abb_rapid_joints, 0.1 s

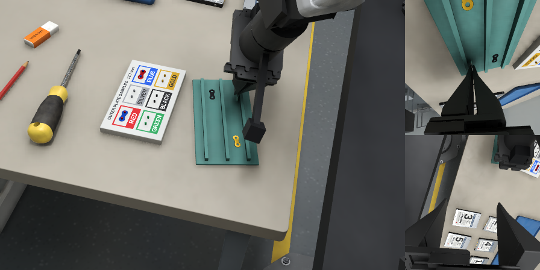R joints 16 -21 115 76 80 87, 244 -171 217, 11 21 -97, 93 32 17, 75. L joints 53 24 115 8 89 -20, 323 -36 22, 29 -44 -85, 94 31 16, 1. Camera 255 495 548, 14 -62 -77, -95 -29 6
T_ROB_R: MoveAbsJ [16.4,-20.5,114.8,76.2,80.3,87.3], vmax, fine, tool0;
T_ROB_R: g_MoveTo 75.0;
T_ROB_L: MoveAbsJ [53.4,24.4,115.4,8.5,88.6,-20.4], vmax, fine, tool0;
T_ROB_L: g_MoveTo 0.7;

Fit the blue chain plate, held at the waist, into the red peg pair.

T_ROB_L: MoveAbsJ [55.9,24.1,117.3,5.9,94.3,-21.2], vmax, fine, tool0;
T_ROB_L: g_MoveTo 0.0;
